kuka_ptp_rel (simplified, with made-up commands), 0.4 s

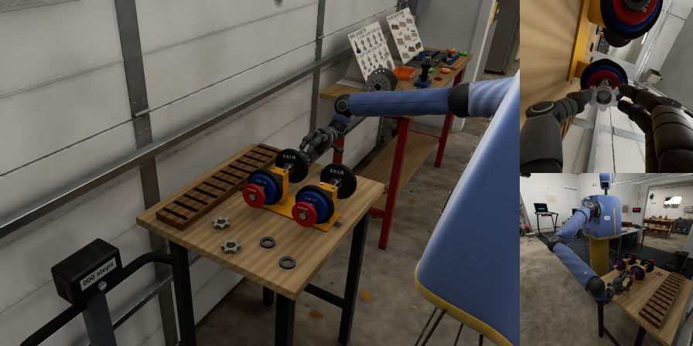R joints 57 49 -71 68 -68 72 -7, 774 -277 109, -19 98 0, -25 -5 97, 43, tips 0 -36 176, 15 30 178, -15 30 178. Torso joints 737. Base. Camera -74 807 831, 61 -62 -50, -71 -70 1

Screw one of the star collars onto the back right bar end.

PTP_REL {A1 -5.20, A2 2.80, A3 7.45, A4 6.64, A5 1.29, A6 -3.73, A7 4.16}
GRIP(60.7)
SET_thumb({thumb_x 0.0, thumb_y -11.2, thumb_z -0.3})
SET_index({index_x 0.0, index_y 12.3, index_z 0.0})
SET_middle({middle_x 0.0, middle_y 11.5, middle_z 0.1})
SET_base({forward 0.0, left -0.1, turn_left -0.04})
